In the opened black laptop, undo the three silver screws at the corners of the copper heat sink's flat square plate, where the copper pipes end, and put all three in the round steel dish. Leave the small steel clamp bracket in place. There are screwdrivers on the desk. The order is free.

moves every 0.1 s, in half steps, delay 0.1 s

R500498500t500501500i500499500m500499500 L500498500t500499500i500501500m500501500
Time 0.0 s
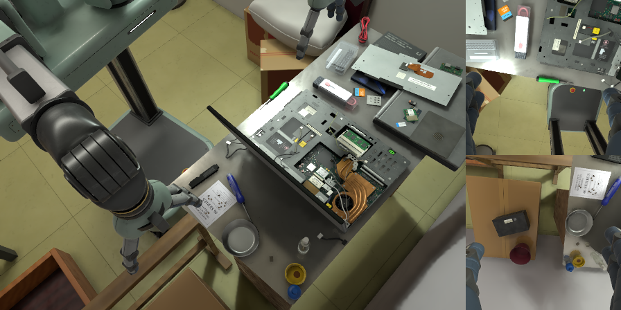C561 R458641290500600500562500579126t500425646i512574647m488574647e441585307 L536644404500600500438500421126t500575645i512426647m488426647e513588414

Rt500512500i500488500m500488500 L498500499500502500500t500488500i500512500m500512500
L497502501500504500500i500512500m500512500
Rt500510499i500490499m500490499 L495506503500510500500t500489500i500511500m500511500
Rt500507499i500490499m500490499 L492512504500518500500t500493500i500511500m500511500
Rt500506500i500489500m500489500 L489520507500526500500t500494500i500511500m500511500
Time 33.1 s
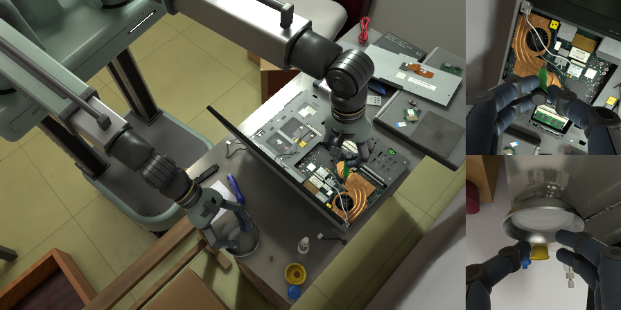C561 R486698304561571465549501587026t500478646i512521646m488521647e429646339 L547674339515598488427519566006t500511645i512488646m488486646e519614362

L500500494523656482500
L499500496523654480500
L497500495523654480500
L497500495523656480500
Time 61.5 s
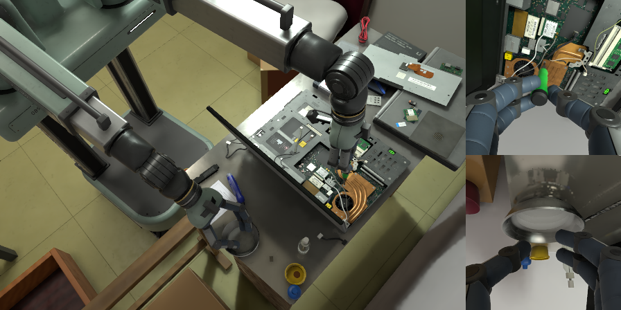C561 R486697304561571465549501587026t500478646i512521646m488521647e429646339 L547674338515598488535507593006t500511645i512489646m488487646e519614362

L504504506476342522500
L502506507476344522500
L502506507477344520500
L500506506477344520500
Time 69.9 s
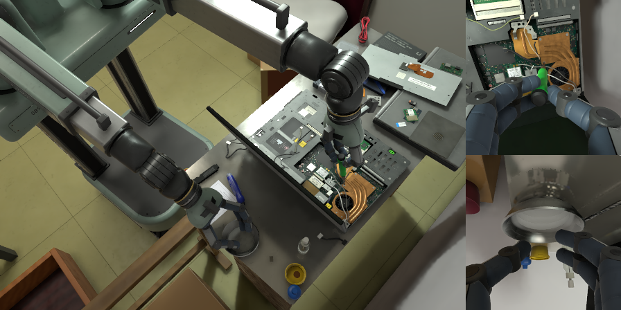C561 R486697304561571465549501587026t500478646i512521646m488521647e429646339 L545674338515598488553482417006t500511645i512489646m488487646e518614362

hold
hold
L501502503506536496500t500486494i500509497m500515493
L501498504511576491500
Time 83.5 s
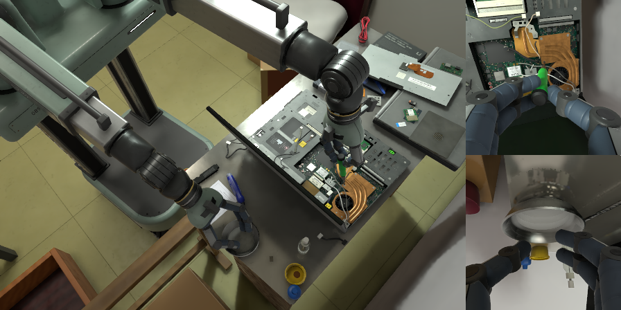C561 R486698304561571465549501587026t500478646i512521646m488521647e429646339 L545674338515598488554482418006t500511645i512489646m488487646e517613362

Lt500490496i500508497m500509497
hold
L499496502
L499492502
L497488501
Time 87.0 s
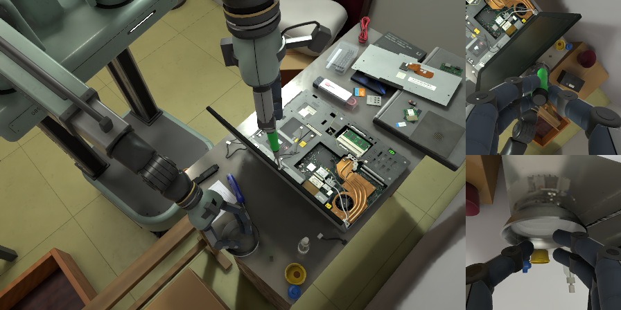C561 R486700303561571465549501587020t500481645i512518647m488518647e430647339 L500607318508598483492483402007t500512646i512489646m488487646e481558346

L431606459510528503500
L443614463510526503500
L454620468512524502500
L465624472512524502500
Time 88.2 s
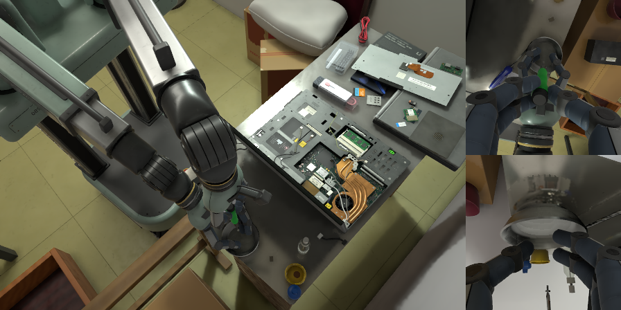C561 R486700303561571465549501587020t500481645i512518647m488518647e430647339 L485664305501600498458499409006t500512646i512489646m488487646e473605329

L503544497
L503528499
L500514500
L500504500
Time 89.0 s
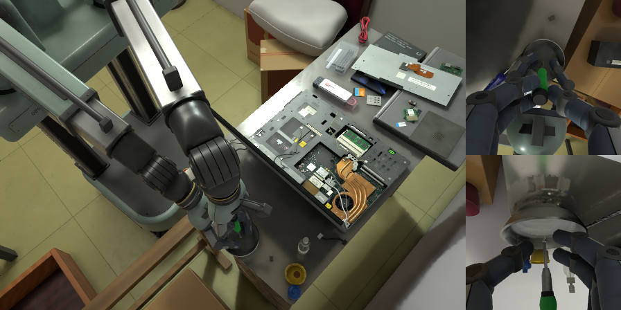C561 R486700303561571465549501587020t500481645i512518647m488518647e430647339 L485672305501600498458499409007t500512646i512489646m488487646e473611328

L500498500
L500500500
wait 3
Rt500505500i500495500m500494499
hold
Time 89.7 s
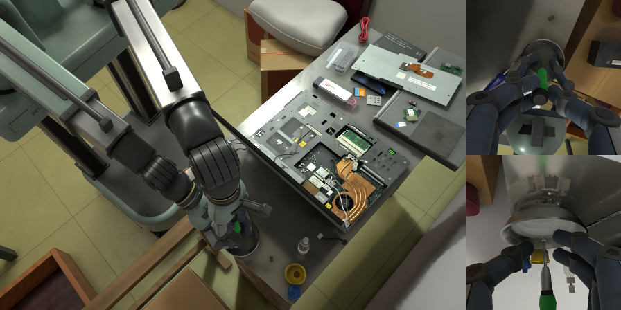C561 R486700303561571465549501587018t500482645i512517647m488517647e430647339 L485672304501600498458499409007t500512646i512489646m488487646e473611328

Rt500505500i500495500m500494500 L500498500
Rt500505500i500494500m500495500
Rt500505500i500495500m500495500
Rt500505500i500494500m500495500
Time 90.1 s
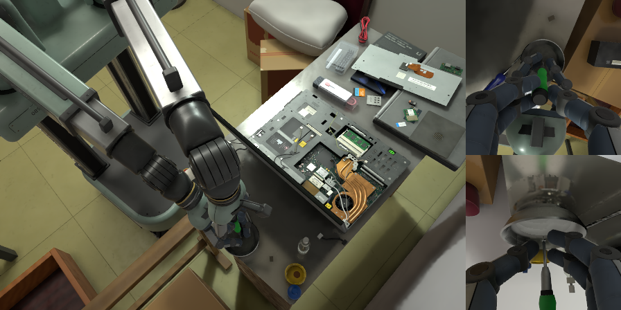C561 R486700303561571465549501587005t500489645i512511647m488510647e430647339 L485672304501600498458499409007t500512646i512489646m488487646e473611328

Rt500505500i500494500m500495500
Rt500505500i500495500m500496500
Rt500502499i500497499m500498499
Rt500505497i500496497m500496498
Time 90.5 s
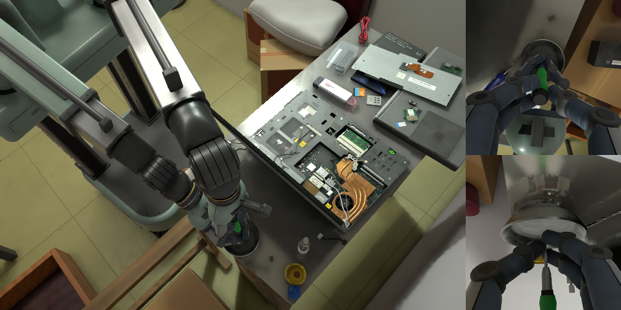C561 R486700303561571465549501587000t500493646i512506647m488505647e430647339 L485672304501600498458499409007t500512646i512489646m488487646e473611328

Ri500495497
Rt500506498i500495498m500496499
hold
Rt500505498m500497499
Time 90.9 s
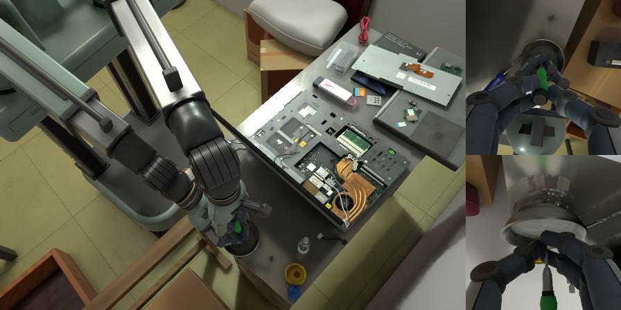C561 R486700303561571465549501587000t500495645i512503646m488503646e430648339 L485672304501600498458499409007t500512646i512489646m488487646e473611328

Rt500505498i500497499
Ri500498499m500496498
hold
Ri500499500
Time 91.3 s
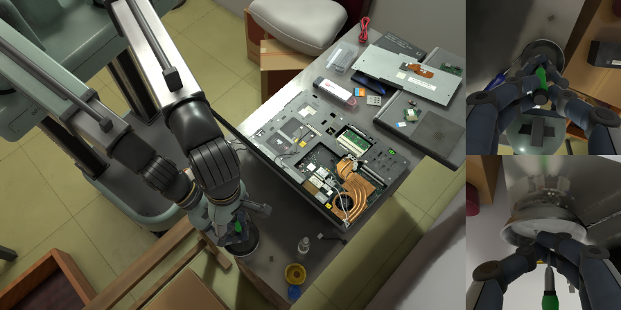C561 R486700303561571465549501587000t500496644i512500645m488504646e430647339 L485672304501600498458499409007t500512646i512489646m488487646e473611328

Ri500499500
Rt500504498 L500496500
Rt500502499i500501500m500498499 L499492502
Ri500502501 L499488502t500488495m500508497
L499484502
L499480502
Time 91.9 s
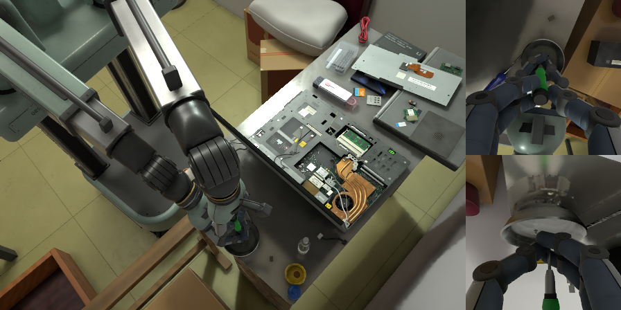C561 R486700303561571465549501587000t500496644i512501645m488504646e430647339 L485671305501600498458499409007t500512646i512489646m488487646e473610328

L497474501
Ri500499500m500497499 L497468501
Rt500503499m500496499 L497464501
Rt500504498i500498499 L499470504
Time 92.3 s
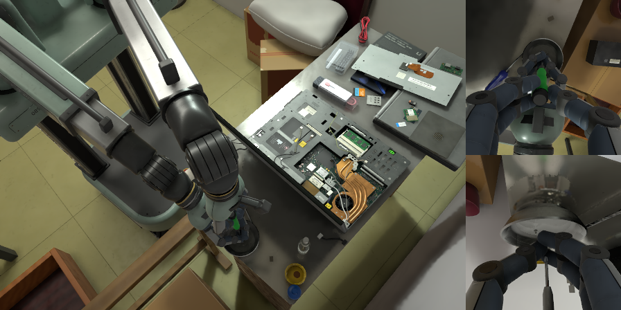C561 R486700303561571465549501587000t500496644i512502646m488504646e430647339 L485666305501600498458499409007t500512646i512489646m488487646e472606328

Rt500505498i500497498m500495498
Rm500495498 L499490502
Rt500504498i500498499m500496498
Rt500501499i500500501m500499499
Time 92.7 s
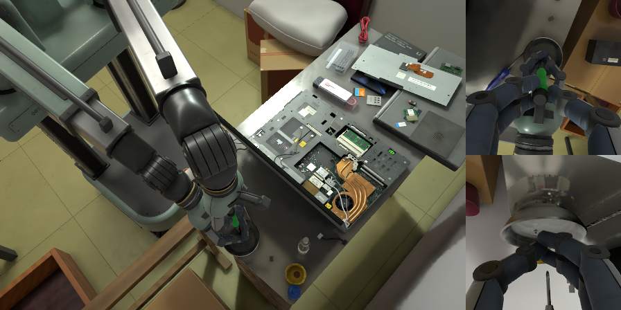C561 R486700303561571465549501587000t500496644i512502646m488503646e430647339 L484664305501600498458499409007t500512646i512489646m488487646e472604328

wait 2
Rt500501500 L502490501
Rt500497500i500504500m500502500 L501476503500502500500
Rt500490501i500511501m500509501 L501450503500508500500
Rt500486501i500516501m500513501 L499426502498518499500
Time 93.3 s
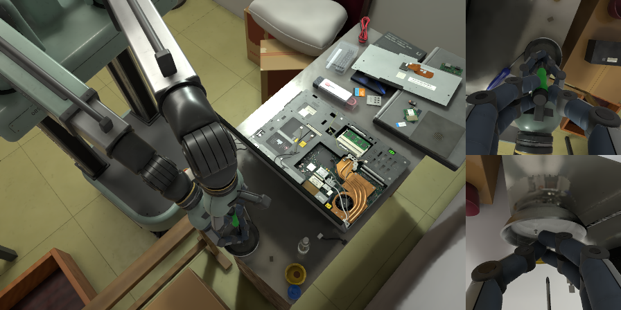C561 R486700303561571465549501587000t500492645i512506646m488506646e430647339 L485661305501600498457499410007t500512646i512489646m488487646e472602329

Rm500512501 L501400504494540498500
L504384506490564497500
Rt500498500i500503500 L509374511487588494500
L517372514487602489500
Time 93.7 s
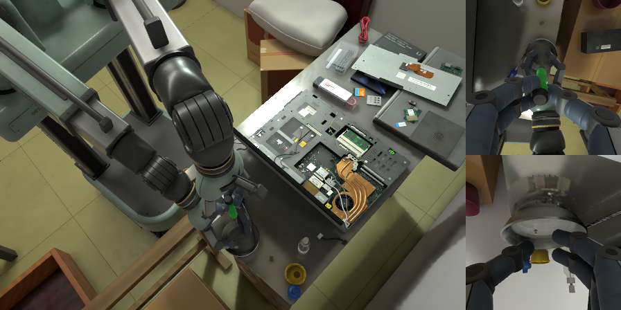C561 R486700303561571465549501587020t500481646i512518647m488518647e430647339 L485644306502600493432496427007t500512646i512489646m488487646e473587332

L525374521487608487500t500486493i500509496m500509496
L536376526488610484500t500485492i500510495m500511496
L546380532492610480500t500483492i500511495m500512496
L555386539493612477500t500484492
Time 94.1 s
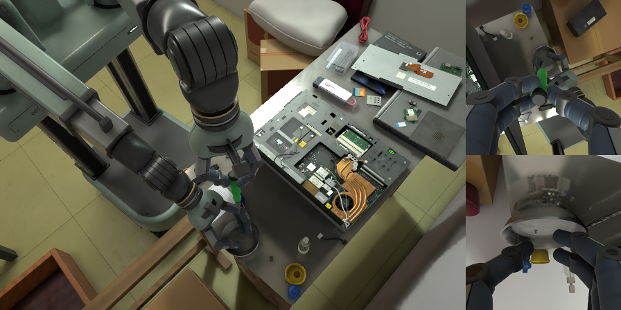C561 R486700303561571465549501587020t500481646i512518647m488518647e430647339 L490623309503599484402500480006t500511645i512489646m488486647e476570339

L566396544496614473500i500512495m500513495
L573406549498618472500
L581424554504622470500
L588442558509626467500
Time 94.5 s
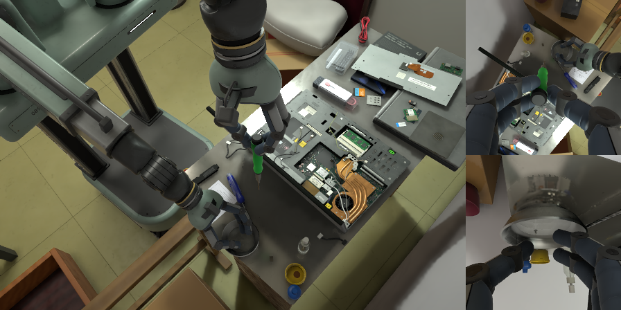C561 R486700303561571465549501587020t500481646i512518647m488518647e430647339 L502607317506598480412515544006t500511645i512489646m488486647e485557348

L592472561514628464500
L596496560516630463500
L596526560517628466500
L595548558521624467500
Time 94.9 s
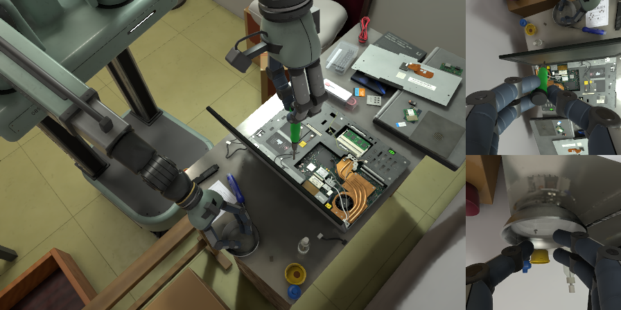C561 R486700303561571465549501587020t500481646i512518647m488518647e430647339 L517605326511598481468522592006t500511645i512489646m488486647e496555356

L592566555522616471500
L588576552521610473500
L585586549523606476500
L581590547522602478500
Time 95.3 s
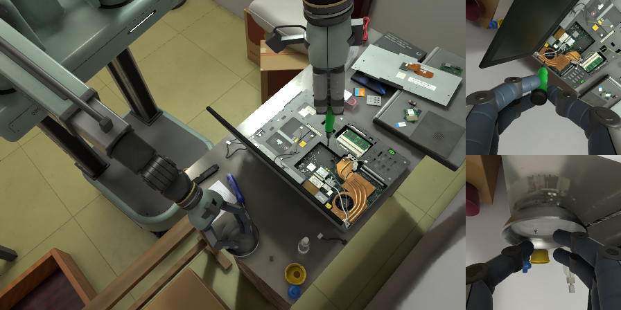C561 R486700303561571465549501587020t500481646i512518647m488518647e430647339 L533617335515598484533510594006t500511645i512489646m488486647e506565362

L576594544521602480500
L573598540523600482500
L566604536522604484500
L559610532522606484500
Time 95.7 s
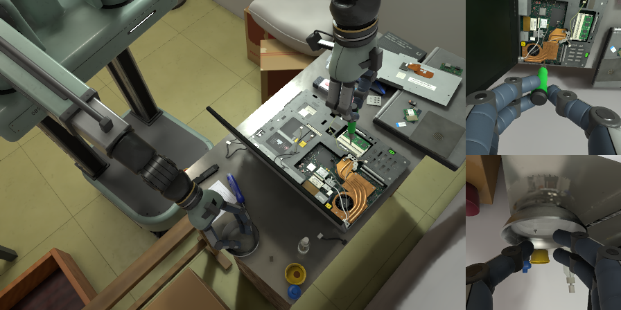C561 R486700303561571465549501587020t500481646i512518647m488518647e430647339 L545634342517598487579494561006t500511645i512489646m488486647e516579366

L548616528521610486500
L537620522521612486500
L525620514519608487500
L518614510518598489500
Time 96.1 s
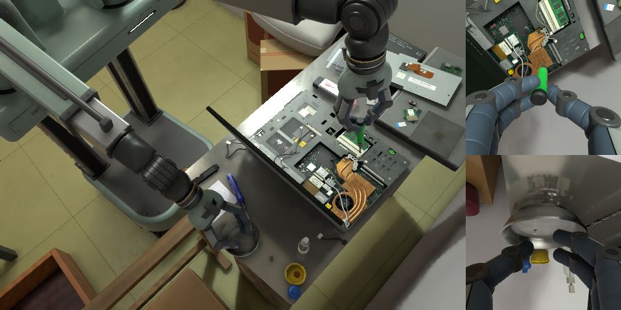C561 R486700303561571465549501587020t500481646i512518647m488518647e430647339 L552654346516598488599484502006t500511645i512489646m488486647e522596369

L511598504513576492500
L508578501508550494500
L505552497503526497500t500487494i500510496m500512495
L503530497t500490496i500508497m500510496
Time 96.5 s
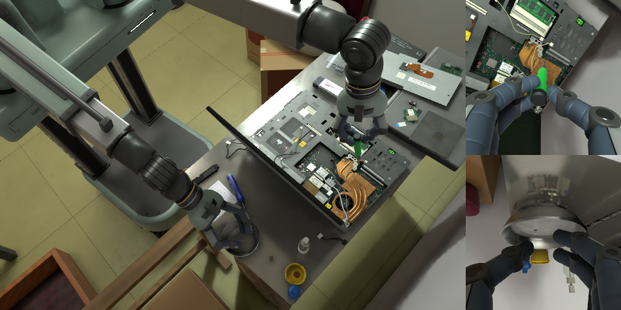C561 R486700303561571465549501587020t500481646i512518647m488518647e430647339 L554668346516598488592481466006t500511645i512489646m488486647e524609369

L501514498500504500500
hold
Lt500489495
hold
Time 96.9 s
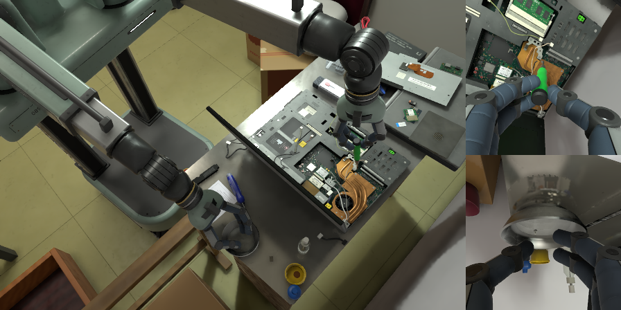C561 R486700303561571465549501587020t500481646i512518647m488518647e430647339 L554670346516598488592481465006t500511646i512489646m488486647e525610369

hold
L499502497
L497506497
L496510494
L497510495
L497510495
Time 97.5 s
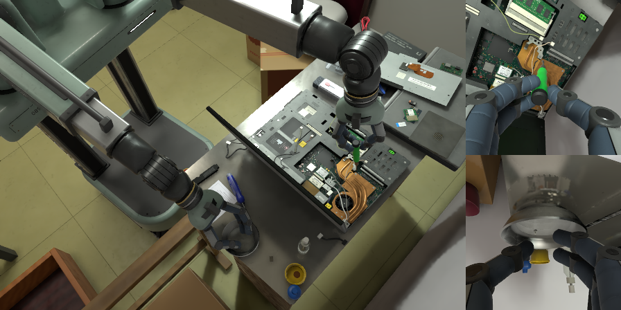C561 R486700303561571465549501587020t500481646i512518647m488518647e430647339 L554672345516598488592481465006t500511646i512489646m488486647e524612368

hold
hold
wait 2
L500500500
L500502500
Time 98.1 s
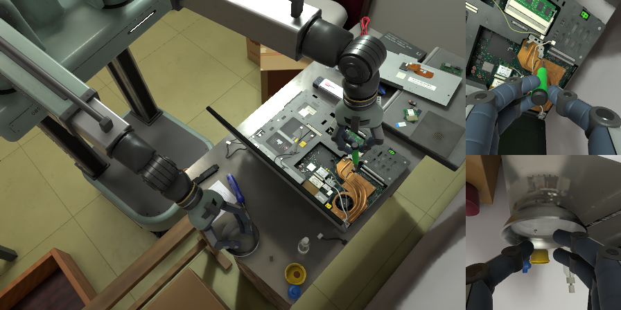C561 R486700303561571465549501587020t500481646i512518647m488518647e430647339 L554673345516598488592481465006t500511646i512489646m488486647e524612368

hold
L500502500
L500502500
L500502500
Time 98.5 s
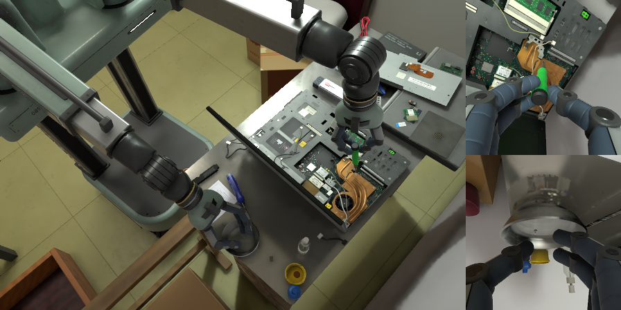C561 R486700303561571465549501587020t500481646i512518647m488518647e430647339 L554674345516598488592481465006t500511646i512489646m488486647e524613368

L500502500
hold
L500502500
L500502500
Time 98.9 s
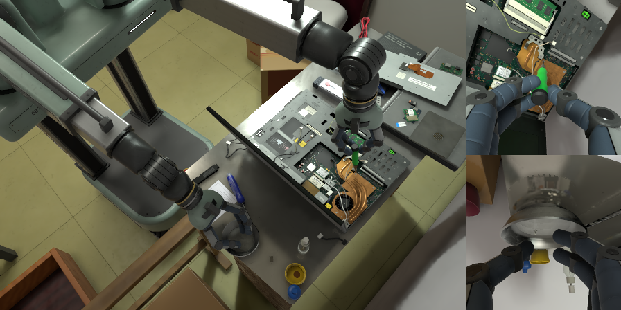C561 R486700303561571465549501587020t500481646i512518647m488518647e430647339 L554674345516598488592481465006t500511646i512489646m488486647e524614368

L500502500
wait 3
L501502498
L501504498
Lt500488495
Lt500486494i500509497m500511496
Lt500485493i500510496m500512495
Lt500484493i500511496m500513495
hold
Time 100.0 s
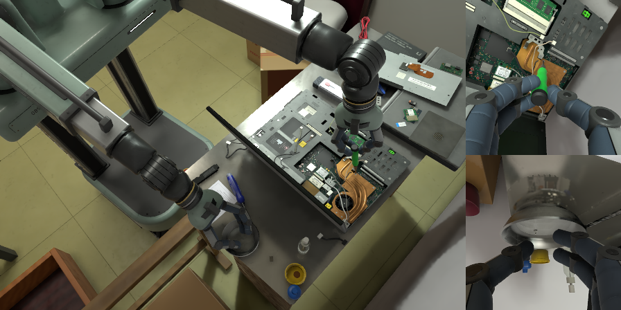C561 R486700303561571465549501587020t500481646i512518647m488518647e430647339 L554675345516598488592481465006t500511645i512489646m488487646e524614367

hold
L502504501492462504500
L502504501485424508500
L504504501479384512500
L506504502476362515500
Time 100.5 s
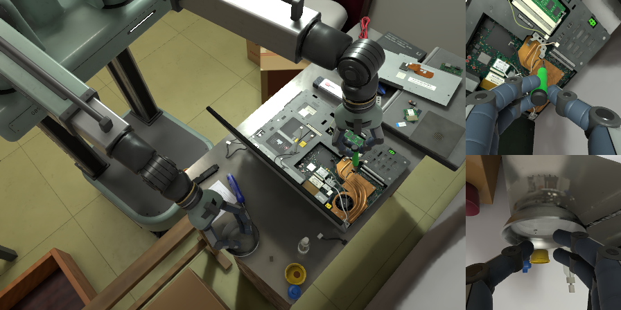C561 R486700303561571465549501587020t500481646i512518647m488518647e430647339 L554675345517598487598484507006t500511645i512489646m488486646e524614368

L508504502475350519500
L510504503472346521500
L509504505472344521500
L506506506472344521500
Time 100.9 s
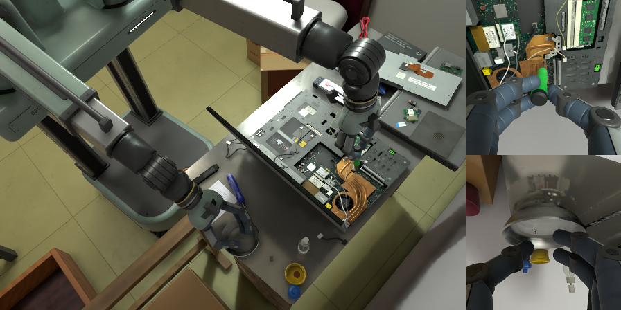C561 R486700303561571465549501587020t500481646i512518647m488518647e430647339 L555674345517598487567498574006t500511645i512489646m488486646e525614368

L504506508472344521500
L503506509472344521500
L501506509472344522500
L499506510472344522500
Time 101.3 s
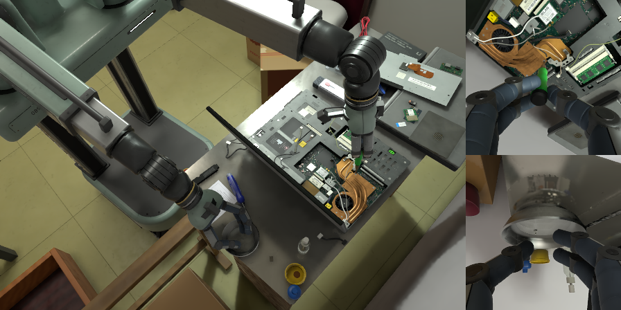C561 R486700303561571465549501587020t500481646i512518647m488518647e430647339 L556675347517598487475517595006t500511645i512489646m488486646e525614369

L498508508472344522500
L496508507474344521500
L494508504474344521500
L492508504474344521500
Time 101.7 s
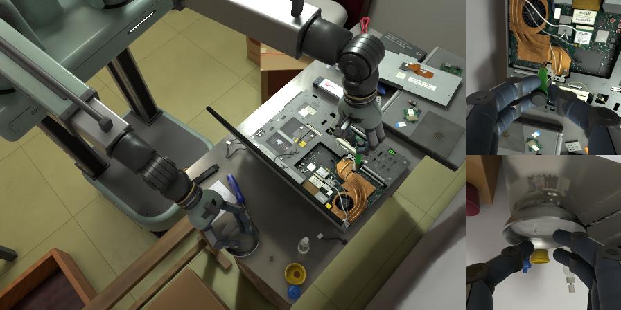C561 R486700303561571465549501587020t500481646i512518647m488518647e430647339 L555675348517598487415521548006t500511645i512489646m488486646e524614370

L491508501472344521500
L492508499472344521500
L492506498472344521500
L493506496472342522500
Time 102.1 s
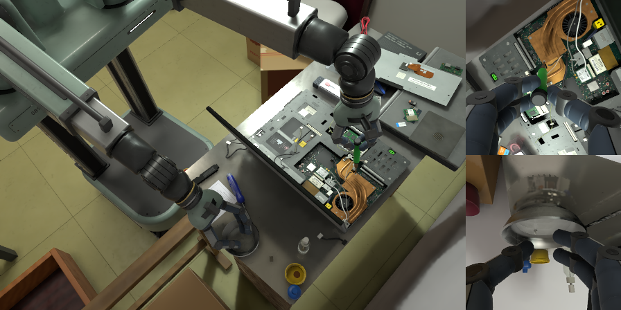C561 R486700304561571465549501587020t500481646i512518647m488518647e430647339 L554675348517598487408512463006t500511645i512489646m488486646e523615371

L494506494472342522500
L494506492472344521500
L496506492472344521500
L499504491472344521500
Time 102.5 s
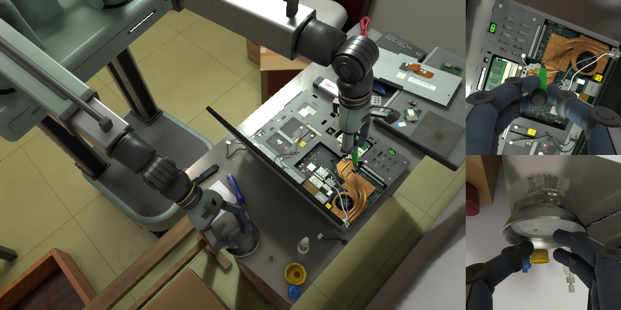C561 R486700303561571465549501587020t500481646i512518647m488518647e430647339 L552675347517598487470493405006t500511645i512489646m488486646e522615370

L501504492472344521500
L503504490474352521500
L502504492481394515500
L501504496489440509500
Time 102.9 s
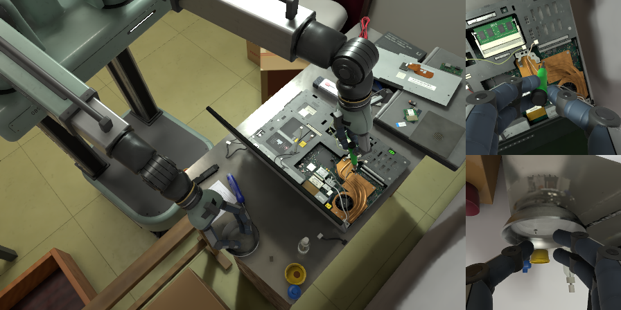C561 R486700303561571465549501587020t500481646i512518647m488518647e430647339 L553675346517598487550480415006t500511645i512489646m488486646e522615369

L501506498
hold
hold
hold
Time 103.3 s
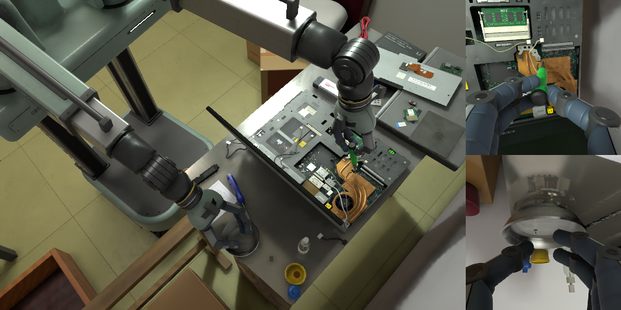C561 R486700303561571465549501587020t500481646i512518647m488518647e430647339 L553675346517598487558479421006t500511645i512489646m488486646e522615369

L499502502508536496500
L499500504514576490500
L500500506522616484500
L499500508524638483500
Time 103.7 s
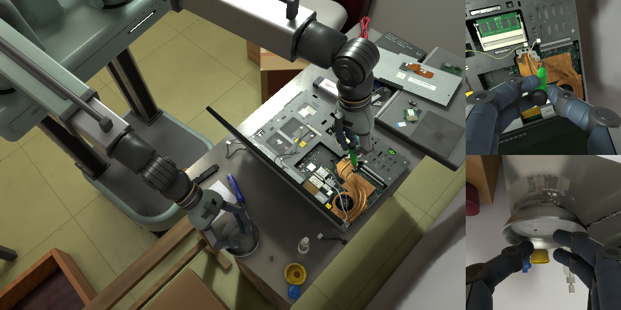C561 R486700303561571465549501587020t500481646i512518647m488518647e430647339 L552675346517598487529483406006t500511645i512489646m488486646e522614369

L501500509525648481500
L501500509527652481500
L504500508526654479500
L506500506528654479500
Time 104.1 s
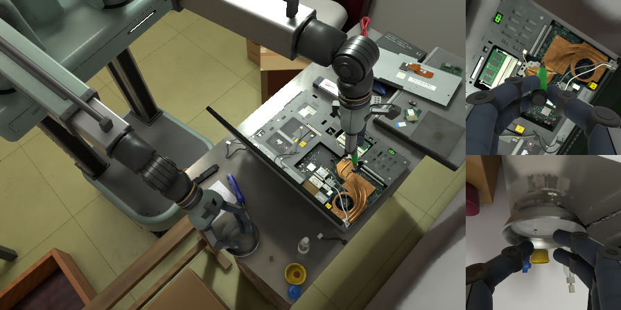C561 R486700303561571465549501587020t500481646i512518647m488518647e430647339 L553675347517598487446498416006t500511646i512489646m488486646e522614370

L507500504528654479500
L507498504528654479500
L508498502528654479500
L508498501528654479500
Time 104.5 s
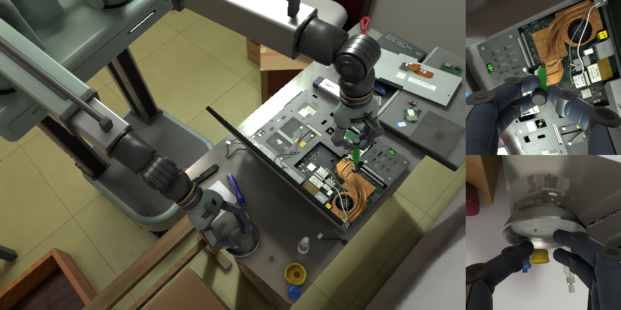C561 R486700303561571465549501587020t500481646i512518647m488518647e430647339 L554675348517598487402516488006t500511646i512488646m488487646e523614371

L509498499528654479500
L508498496527656481500
L506498494527656481500
L504498493527656481500
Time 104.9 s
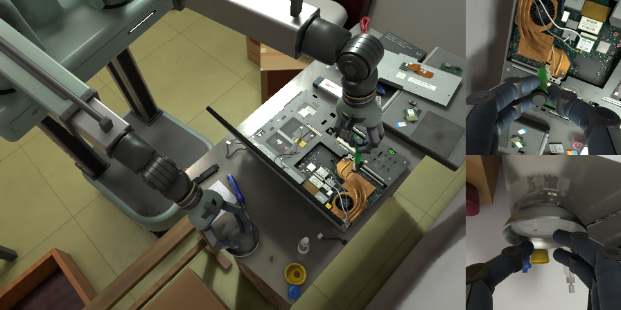C561 R486700303561571465549501587020t500481646i512518647m488518647e430647339 L555675348517598487431521570006t500511646i512488646m488487646e525614370

L502498492528654479500
L502498492526654479500
L501498492526654479500
L499500491528654479500
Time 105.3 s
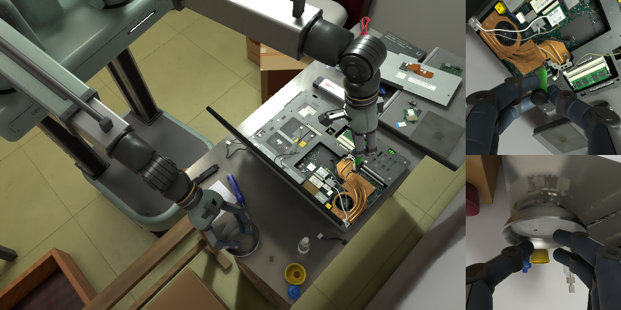C561 R486700303561571465549501587020t500481646i512518647m488518647e430647339 L555674346517598487523509597006t500511646i512488646m488487646e525614369

L496500492528654479500
L494500494528656479500
L493500496528656479500
L491500495528656479500
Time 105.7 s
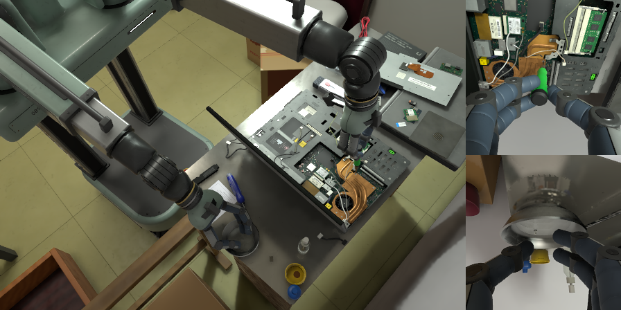C561 R486700303561571465549501587020t500481646i512518647m488518647e430647339 L555674345517598487584493554006t500511646i512488646m488487646e525614368

L490502497528654479500
L492502499525646481500
L493502502518606485500
L497500501
